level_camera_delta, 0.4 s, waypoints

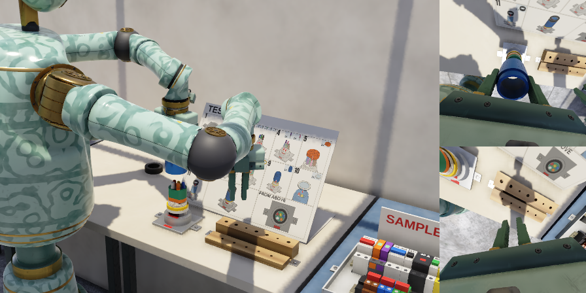R 54 592 1184, -1 100 0, 99 1 12, 17. L -104 550 1324, 0 100 0, 80 0 -60, 58. Base. Camera 748, 1 37 93, 100 -2 0

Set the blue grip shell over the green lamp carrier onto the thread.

R500500501 L502525496500499500491 B500500500
